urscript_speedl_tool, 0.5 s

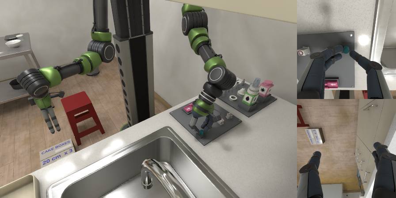R -459 522 535, -4 100 -6, 58 -2 -82, 126, tips 0 -75 146, 12 74 147, -12 74 147. L 200 550 480, 7 100 -5, -92 5 -38, 17, tips 0 16 146, 12 -17 147, -12 -18 146. Base. Camera 589, -3 62 78, 100 4 0

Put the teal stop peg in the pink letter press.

speedl(in_tool([0.000, 0.000, 0.000, 0.00, 0.00, 0.00]), a=5) # right
rq_move(0) # right
set_thumb([0.000, 0.000, 0.000]) # right
set_index([0.000, 0.000, 0.000]) # right
set_middle([0.000, 0.000, 0.000]) # right
speedl(in_tool([0.000, 0.000, 0.000, 0.00, 0.00, 0.00]), a=5) # left
rq_move(240) # left
set_thumb([0.000, -0.002, -0.001]) # left
set_index([0.000, 0.001, -0.001]) # left
set_middle([0.000, 0.011, 0.000]) # left
set_base([0.000, 0.000, 0.000])
